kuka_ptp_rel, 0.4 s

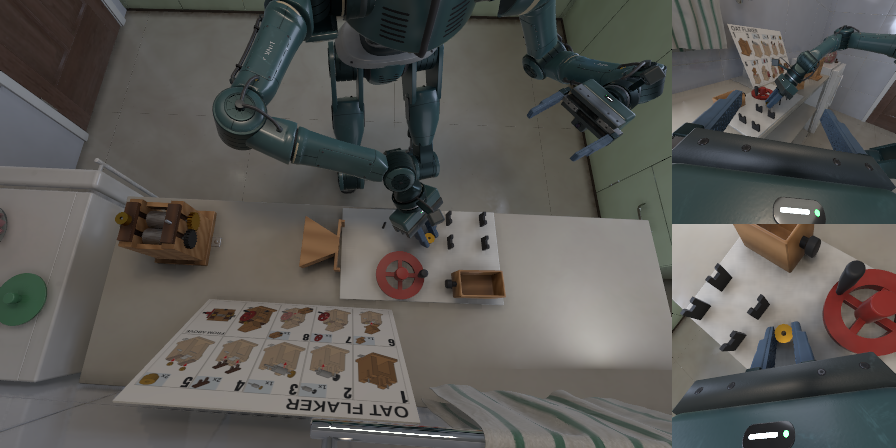R joints 90 32 -107 105 -125 45 52, 526 -26 26, 49 38 -79, 61 -79 0, 22. L joints 1 33 22 122 -67 76 -53, 389 218 190, 35 -93 -7, -93 -34 -10, 110. Torso joints 305. Base. Camera 673 -250 739, -29 2 -96, 14 99 -2

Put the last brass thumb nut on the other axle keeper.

R: PTP_REL {A1 6.91, A2 3.95, A3 2.52, A4 4.20, A5 8.94, A6 3.81, A7 -3.96}
R: GRIP(13.2)
